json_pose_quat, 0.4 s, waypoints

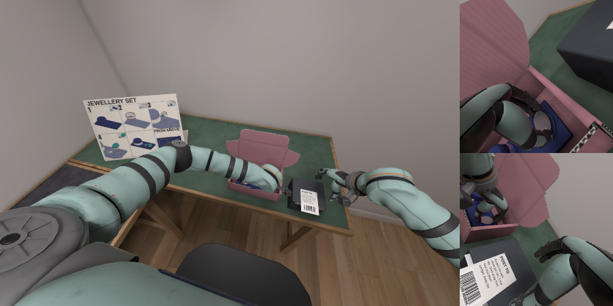R 428 -222 142, 1 0 -100, 92 39 1, 71, tips 13 -3 105, 18 81 105, 3 81 105. L 468 -41 27, 0 0 -100, -100 6 0, 30, tips 13 -18 104, 18 -61 105, 4 -61 105. Base. Head 16 47. Camera 87 20 627, 63 19 -75, 27 -96 -1
{"right": {"position": [0.428, -0.222, 0.142], "rotation": [0.002, 0.553, 0.833, 0.002], "gripper": 0.071, "thumb": [0.013, -0.003, 0.105], "index": [0.018, 0.081, 0.105], "middle": [0.003, 0.081, 0.105]}, "left": {"position": [0.468, -0.041, 0.027], "rotation": [0.002, 0.684, -0.729, 0.002], "gripper": 0.030, "thumb": [0.013, -0.018, 0.104], "index": [0.018, -0.061, 0.105], "middle": [0.004, -0.061, 0.105]}, "base": [0.000, 0.000, 0.000], "head": [0.275, 0.816]}

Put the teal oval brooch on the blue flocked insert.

{"right": {"thumb": [0.013, -0.002, 0.105]}, "left": {"rotation": [0.001, 0.684, -0.729, 0.001], "gripper": 0.027, "thumb": [0.013, -0.019, 0.104], "index": [0.018, -0.060, 0.105], "middle": [0.003, -0.061, 0.105]}}
